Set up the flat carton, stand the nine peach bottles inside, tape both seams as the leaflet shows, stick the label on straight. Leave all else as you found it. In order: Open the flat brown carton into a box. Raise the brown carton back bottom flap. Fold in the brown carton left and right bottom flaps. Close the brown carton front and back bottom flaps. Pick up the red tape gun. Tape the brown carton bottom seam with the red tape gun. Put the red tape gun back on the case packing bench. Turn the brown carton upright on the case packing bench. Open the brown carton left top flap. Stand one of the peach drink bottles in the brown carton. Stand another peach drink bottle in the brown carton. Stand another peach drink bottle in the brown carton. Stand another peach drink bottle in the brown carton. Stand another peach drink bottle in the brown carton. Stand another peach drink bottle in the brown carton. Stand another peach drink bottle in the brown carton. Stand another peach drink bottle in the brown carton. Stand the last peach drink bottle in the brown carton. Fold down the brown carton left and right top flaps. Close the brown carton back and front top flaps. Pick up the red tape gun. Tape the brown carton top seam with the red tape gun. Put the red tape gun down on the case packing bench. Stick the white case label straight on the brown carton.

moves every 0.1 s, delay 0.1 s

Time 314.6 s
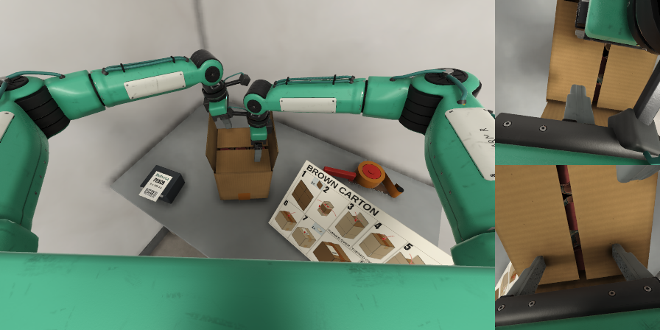C556 R510649371500600500495500600100e591567333 L485634383519598501505500400000e398569331 E502555

L476465485500500496500
L464479482500500495500
L457494480499500496500
L458507480500500496500
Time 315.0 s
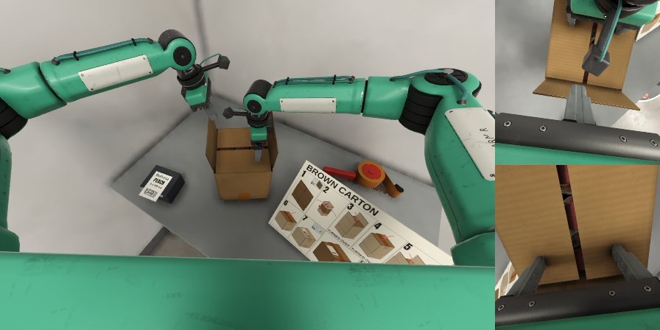C556 R510649371500600500495500600100e591567333 L475619377526597502505501400000e384564324 E502555

L464518482500500496500e467509471
L481532489500500495500e482513482
L501541497500500496500
R501504497 L519529500500500498500
